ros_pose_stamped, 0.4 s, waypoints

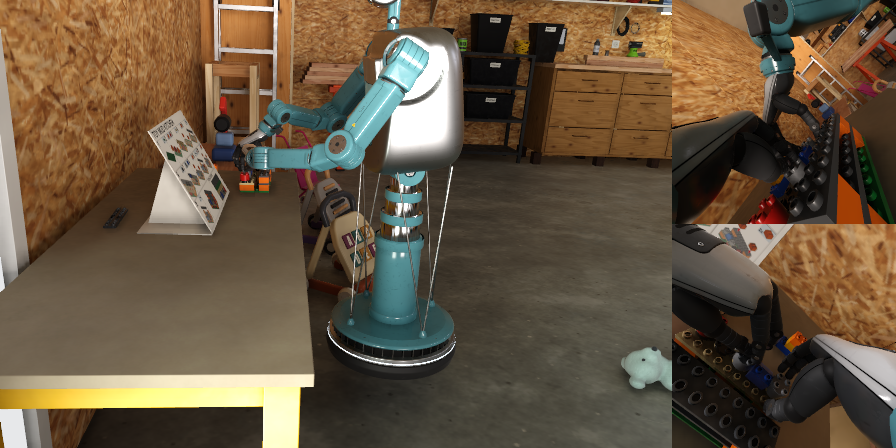R 529 -129 774, 0 0 -100, 100 -3 0, 44, tips 15 17 124, 21 76 125, 4 76 125. L 534 -68 784, 26 -61 -75, -28 70 -66, 0, tips 14 -45 122, 22 -51 126, 4 -51 125. Base. Camera 413 1877 1223, -10 -95 -31, -100 8 5
right_pose: {position: {x: 0.5292, y: -0.1290, z: 0.7739}, orientation: {x: -0.716, y: -0.698, z: 0.001, w: 0.001}}
right_gripper: {position: 0.0437}
right_thumb: {thumb_x: 0.0150, thumb_y: 0.0175, thumb_z: 0.1239}
right_index: {index_x: 0.0214, index_y: 0.0762, index_z: 0.1251}
right_middle: {middle_x: 0.0038, middle_y: 0.0761, middle_z: 0.1248}
left_pose: {position: {x: 0.5339, y: -0.0684, z: 0.7845}, orientation: {x: -0.179, y: 0.918, z: -0.346, w: 0.074}}
left_gripper: {position: 0.0000}
left_thumb: {thumb_x: 0.0138, thumb_y: -0.0455, thumb_z: 0.1218}
left_index: {index_x: 0.0220, index_y: -0.0514, index_z: 0.1257}
left_middle: {middle_x: 0.0038, middle_y: -0.0513, middle_z: 0.1251}
base: {forward: 0.0000, left: 0.0000, turn_left: 0.000}

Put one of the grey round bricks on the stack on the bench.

right_pose: {position: {x: 0.5326, y: -0.1301, z: 0.7728}, orientation: {x: -0.719, y: -0.695, z: 0.001, w: 0.002}}
right_gripper: {position: 0.0441}
right_thumb: {thumb_x: 0.0151, thumb_y: 0.0171, thumb_z: 0.1239}
right_index: {index_x: 0.0214, index_y: 0.0764, index_z: 0.1250}
right_middle: {middle_x: 0.0037, middle_y: 0.0761, middle_z: 0.1248}
left_pose: {position: {x: 0.5326, y: -0.0685, z: 0.7680}, orientation: {x: -0.177, y: 0.923, z: -0.336, w: 0.065}}
left_thumb: {thumb_x: 0.0159, thumb_y: -0.0477, thumb_z: 0.1219}
left_index: {index_x: 0.0211, index_y: -0.0463, index_z: 0.1238}
left_middle: {middle_x: 0.0042, middle_y: -0.0468, middle_z: 0.1244}
base: {forward: -0.0005, left: -0.0002, turn_left: 0.000}
